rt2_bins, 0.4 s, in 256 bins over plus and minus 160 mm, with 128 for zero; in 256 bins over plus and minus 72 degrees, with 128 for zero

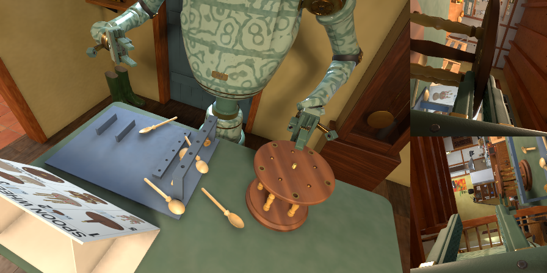R 272 -263 244, 43 90 1, 0 1 -100, 44. L 339 306 152, 100 -6 0, 0 0 100, 12. Camera 833 224 581, -68 -25 -69, -41 91 6

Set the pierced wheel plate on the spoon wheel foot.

0 128 128 128 128 128 128 144 128 128 128 128 128 128 153
